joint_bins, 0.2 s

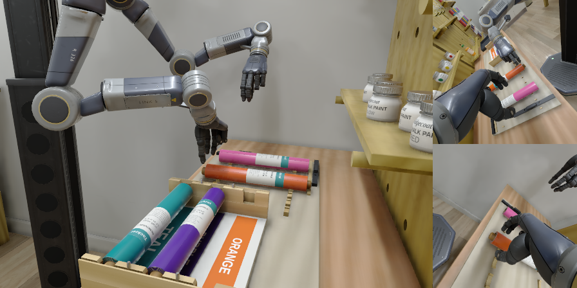R joints -21 -13 21 105 41 -76 -67, 337 -106 94, 2 5 -100, 42 91 6, 49, tips 15 15 124, 24 79 125, 7 79 125, -10 40 66, -21 39 59. L joints 7 47 -17 62 54 -113 -90, 497 85 229, -2 -3 -100, 41 91 -4, 54, tips 15 -12 124, 24 -81 125, 6 -81 125, -10 -41 66, -21 -39 59. Torso joints 664. Base. Camera 241 -980 395, 13 95 -29, 99 -13 2

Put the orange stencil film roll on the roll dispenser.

134 159 141 104 126 113 113 129 128 128 128 128 128 128 128 128 128 128 128 128 128 128 128 128 128 128 129 128 128 128 144 128 128 128 128 128 128 128 128 128 128 128 128 128 128 128 128 128 128 128
